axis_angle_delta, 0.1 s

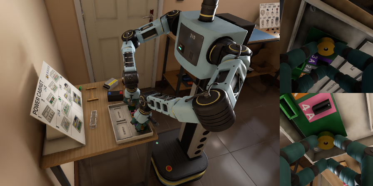R 375 -59 40, -10 -22 -97, 91 -41 -1, 17, tips 18 -17 130, 19 16 131, -19 6 126, -19 -4 126. L 391 114 40, 10 -22 -97, 90 44 0, 17, tips 18 16 130, 19 -17 131, -19 -5 126, -19 5 126. Base. Camera 582 660 733, -25 -73 -64, -95 31 2

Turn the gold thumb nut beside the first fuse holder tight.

right position: -0.1 0.1 0.0; rotation: 0.02 -0.14 -0.99 4.5; gripper: 0.2; thumb: 0.0 3.1 -1.7; index: 0.0 -4.2 -2.9; middle: 0.0 -2.8 -2.1; ring: 0.0 2.8 -2.1
left position: -0.2 -0.1 0.0; rotation: 0.07 -0.04 -1.00 5.0; gripper: 0.2; thumb: 0.0 -2.9 -1.6; index: 0.0 4.3 -3.1; middle: 0.0 2.8 -2.1; ring: 0.0 -2.8 -2.0
base: 0.0 0.0 0.0
